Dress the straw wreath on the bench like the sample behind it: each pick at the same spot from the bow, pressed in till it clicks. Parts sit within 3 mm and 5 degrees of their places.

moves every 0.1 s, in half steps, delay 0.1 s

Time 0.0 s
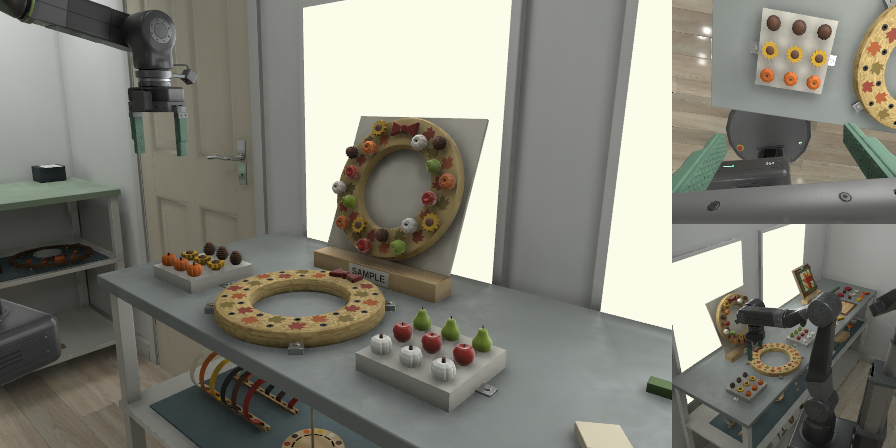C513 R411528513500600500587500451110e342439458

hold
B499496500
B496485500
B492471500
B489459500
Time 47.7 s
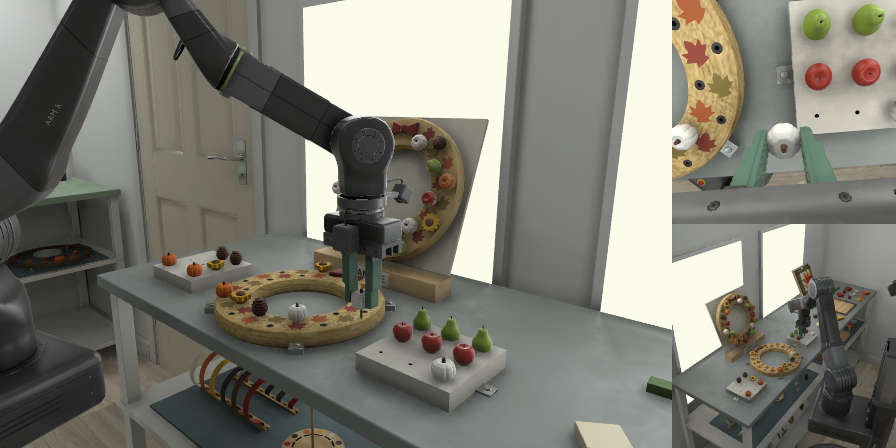C513 R507574431500600500573500431029e435460431

R431498580
R433500578
R433500578
R431498580
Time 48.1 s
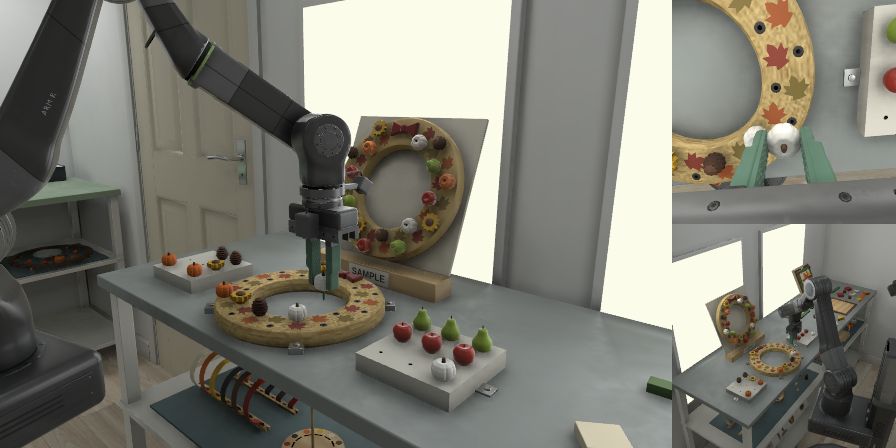C513 R493574448500600500572499431029e425455438

R431498580
R431498580
R433498578
R433498580
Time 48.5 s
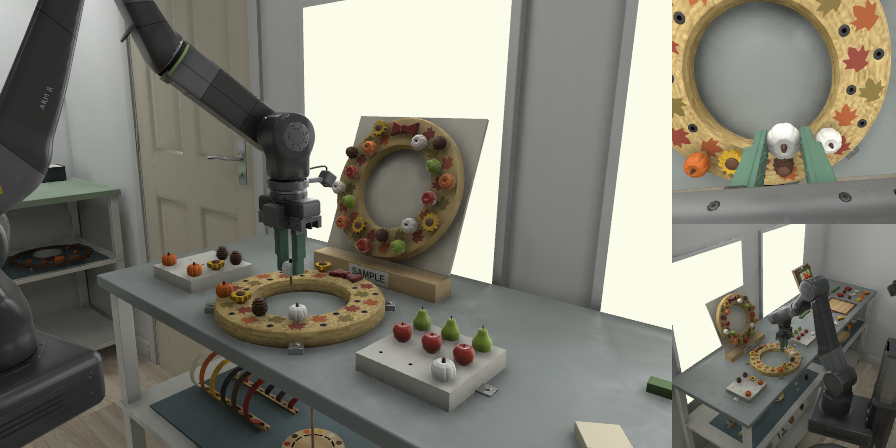C513 R478574466500600500572499431029e415451445

R433500580
R431498580
R432500576
R436506572
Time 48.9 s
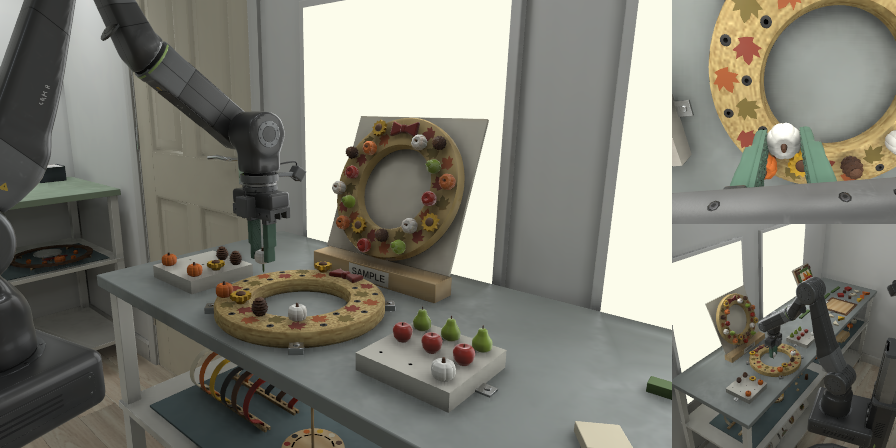C513 R463574484500600500572499431029e407450452

R449516559
R467526537
R483524518
hold
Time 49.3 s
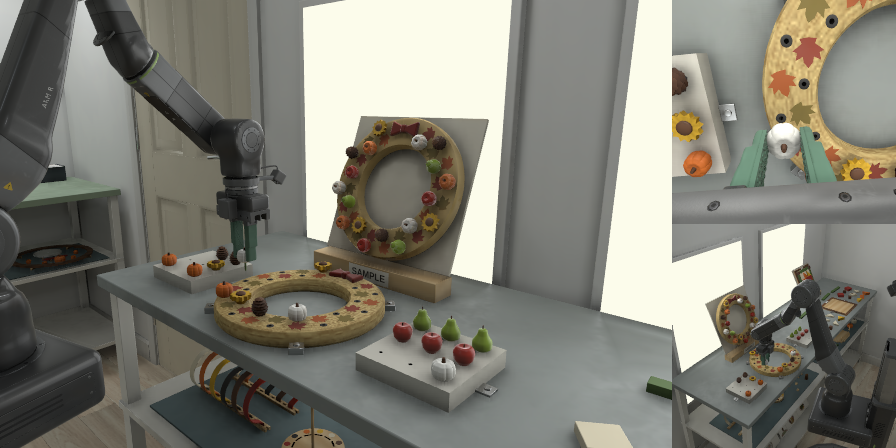C513 R454578495500600500573500431029e403451458

hold
hold
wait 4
R500510498
R500524498
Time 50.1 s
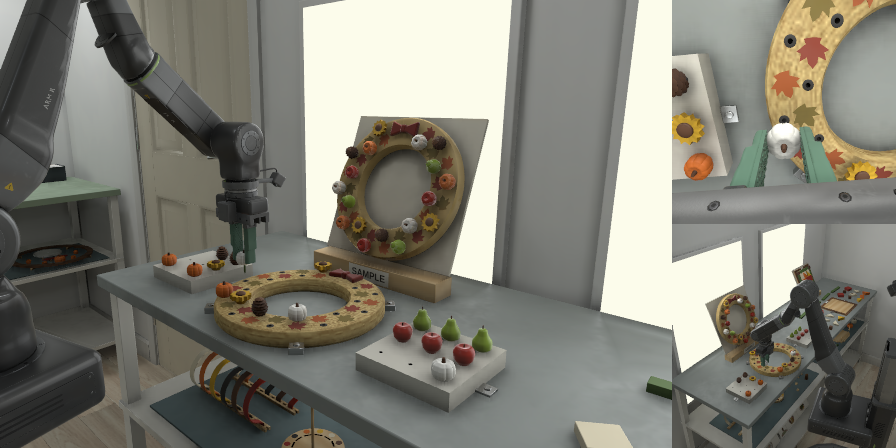C513 R454579495500600500573500431029e403452459

R500530498
R500530498
R498532498
R498530500
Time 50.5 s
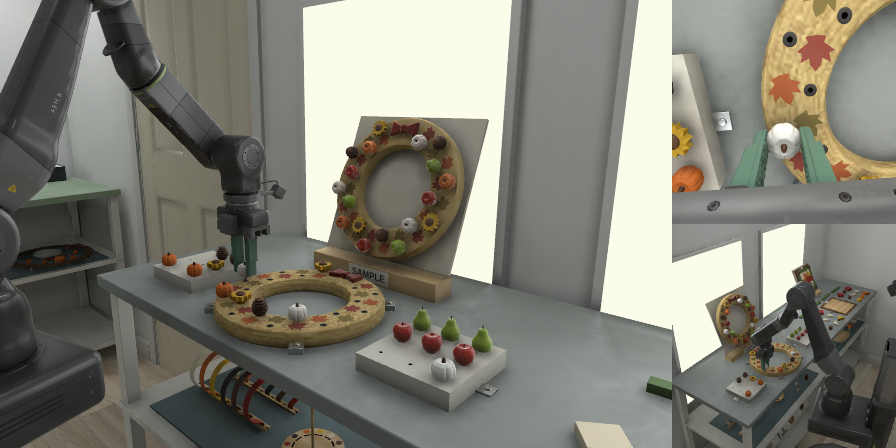C513 R454586495500600500572500431029e406454463

R498520498
R498512498
R498504498
R498496498
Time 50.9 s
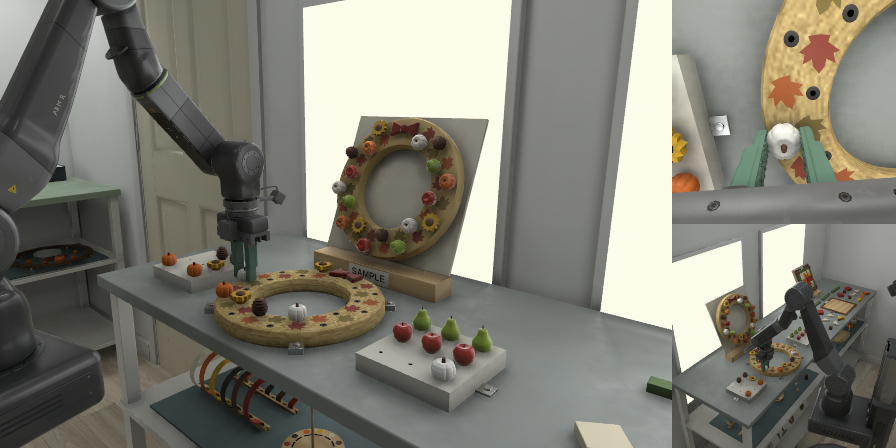C513 R454588495500600500573500431029e408456465

R498494498
hold
hold
R498494498500500500511
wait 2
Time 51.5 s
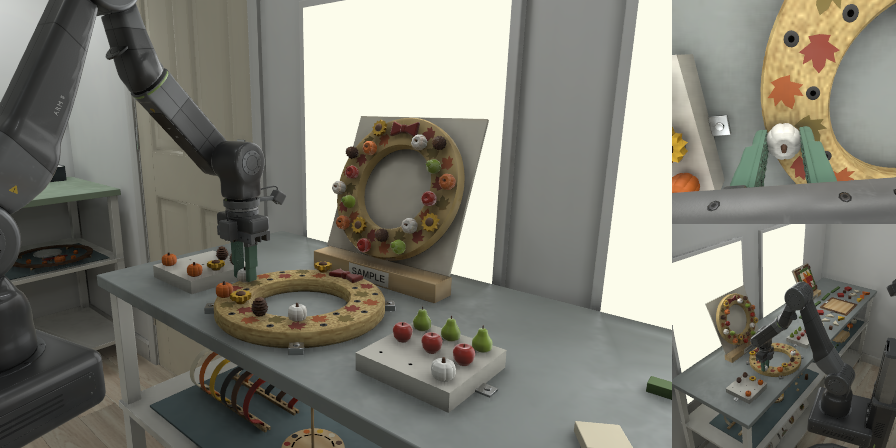C513 R454588495500600500573500431029e407455464

hold
R500486498
R500464498
R486458503
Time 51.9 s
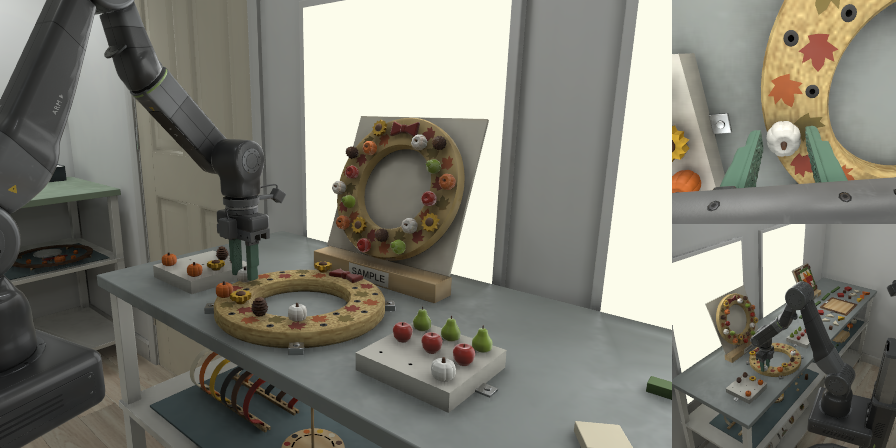C513 R454587495500600500573500431040e407455463

R463470511
R440484521
R422492527
R416498528
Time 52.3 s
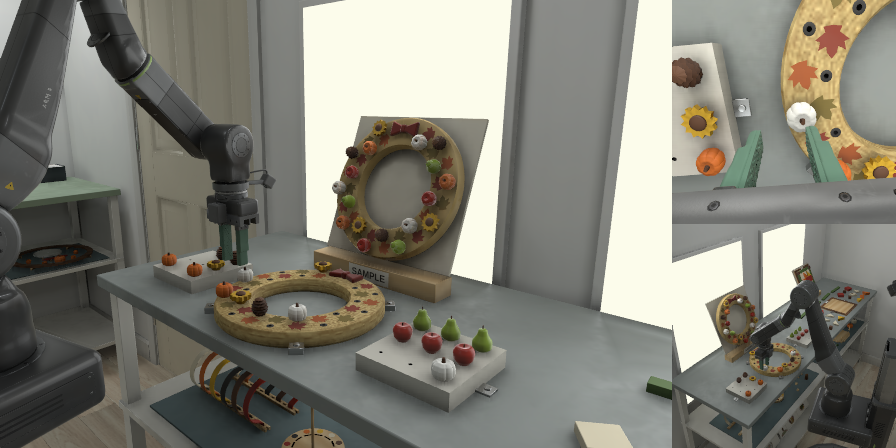C513 R447580498500600500573500431040e400451460

R418500527
R432502524
R449506517
R469506509
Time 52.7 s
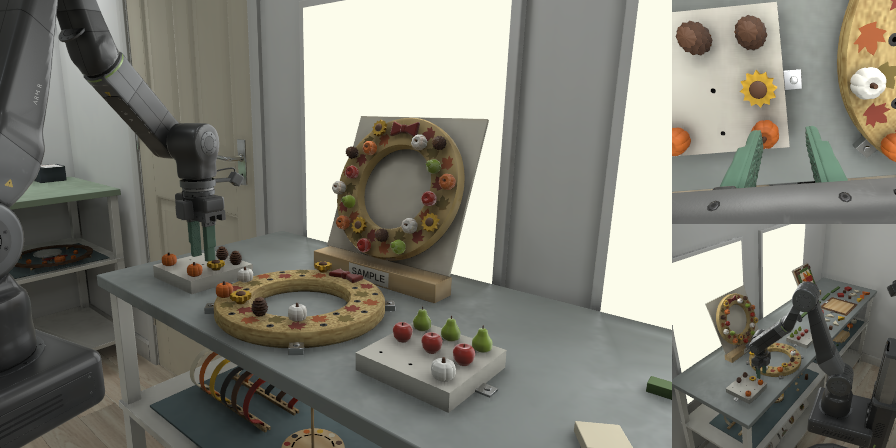C513 R430580504501600500572499431040e391449461

R486502503
hold
hold
hold
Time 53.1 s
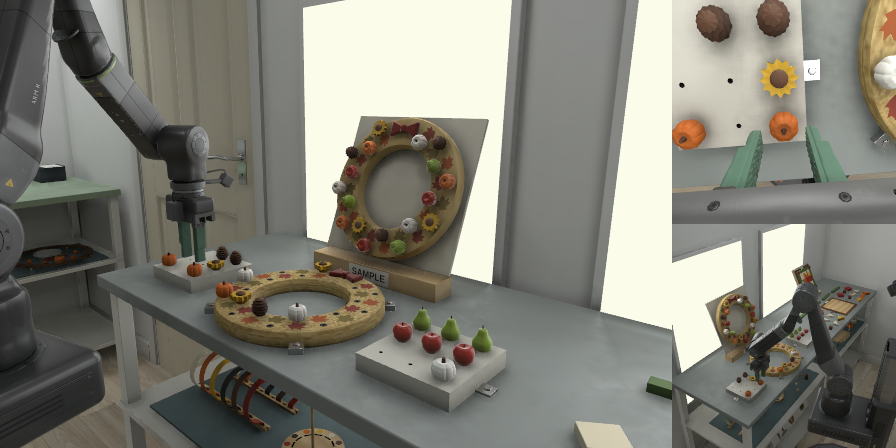C513 R426581505500600500573500431040e389449462

hold
R500524498
R500546498
R498540498
R498518498
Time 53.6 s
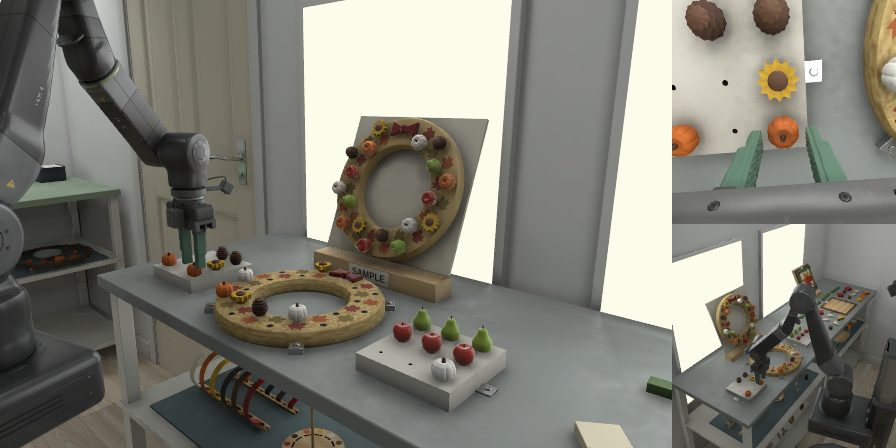C513 R426586505500600500572500431040e391451466

hold
hold
R500498498500500500478
hold
hold
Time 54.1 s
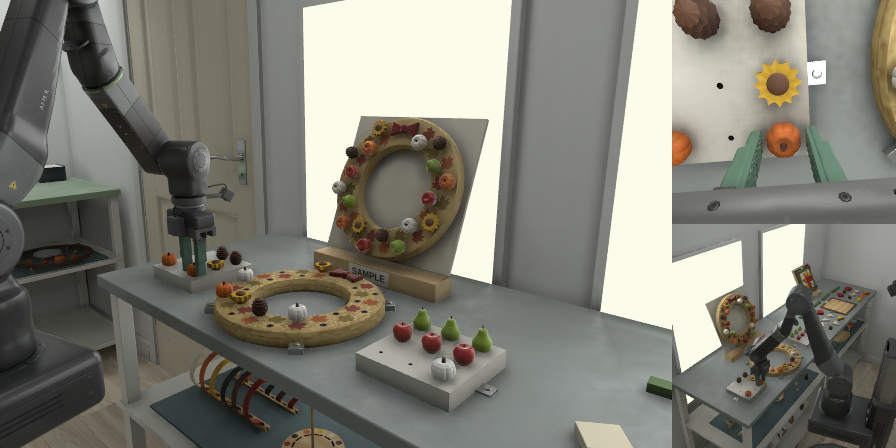C513 R426589505500600500573500431040e392452468

hold
hold
hold
R500496498500500500490
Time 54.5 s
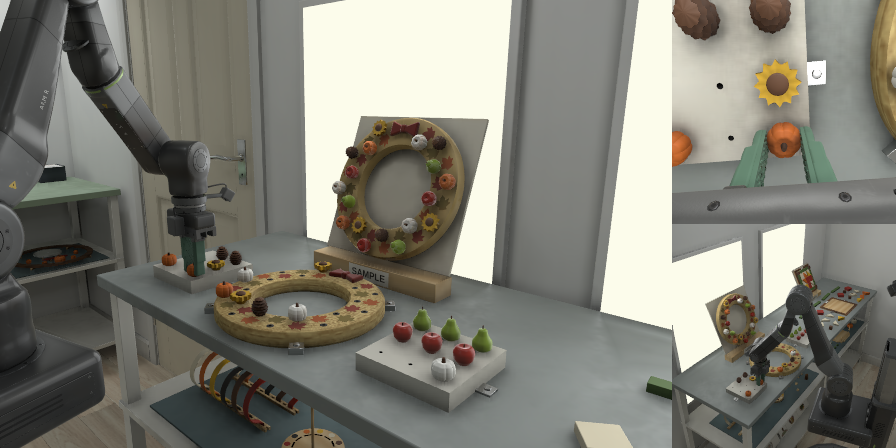C513 R426589505500600500573500431029e392452468

R500474498500500500490
R502452498
R513440491
R532442481
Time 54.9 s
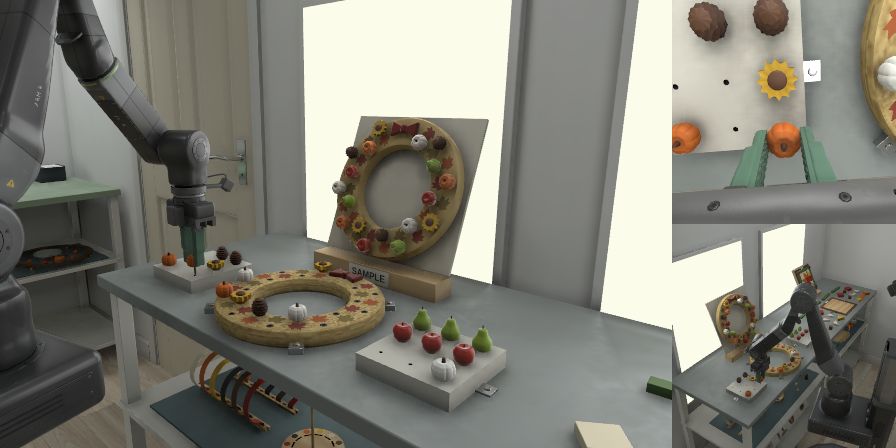C513 R426582505500600500573500431029e390450464

R559460465
R580480451
R590492448
R592498446
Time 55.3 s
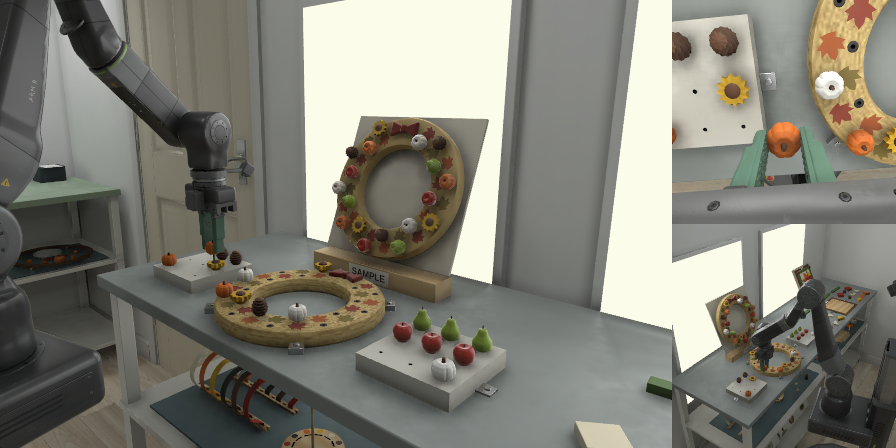C513 R440574497500600500573500431029e393447455

R592500446
R590500446
R590500448
R592498448
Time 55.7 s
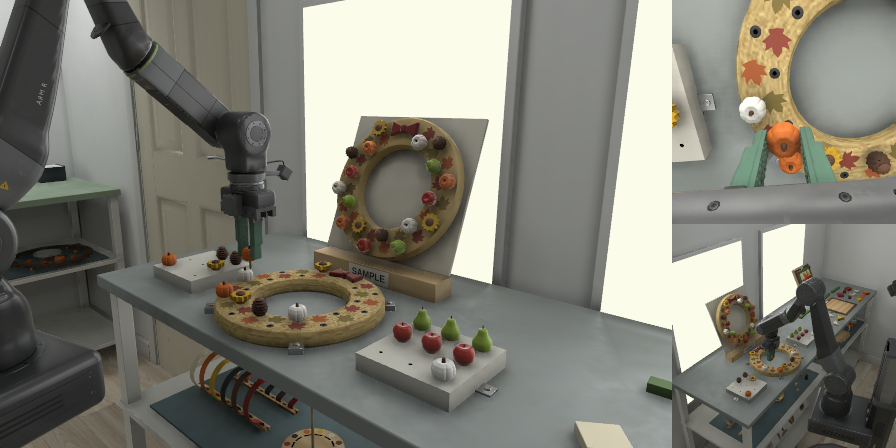C513 R461574485500600500573500431029e403449453

R590498446
R590498446
R590500446
R590500448
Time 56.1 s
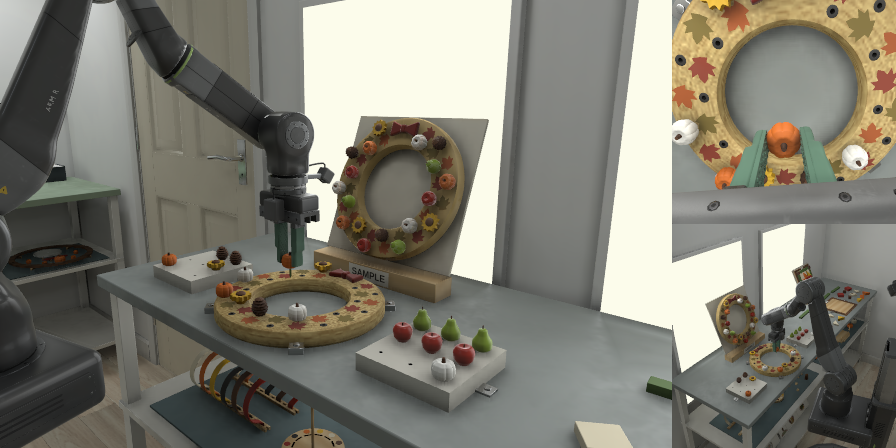C513 R481574474500600500573500431029e415453450

R590498448
R588500448
R584504448
R576508453
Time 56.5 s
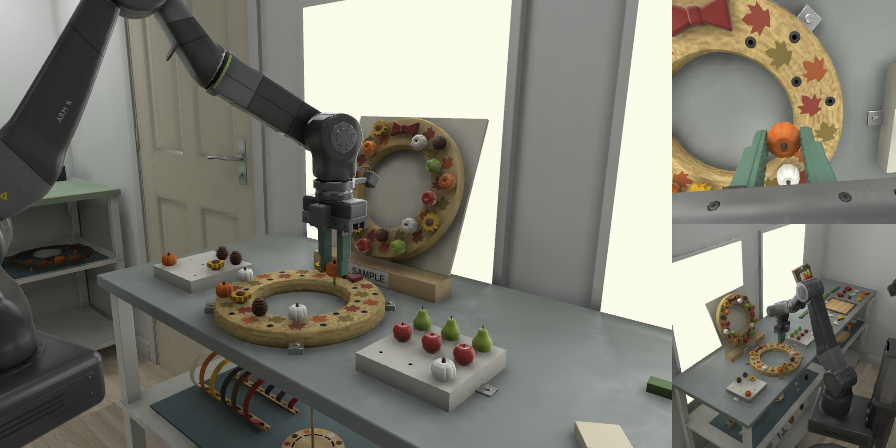C513 R501575462500600500573500431029e428459447

R555518467
R530526481
R511518493
hold
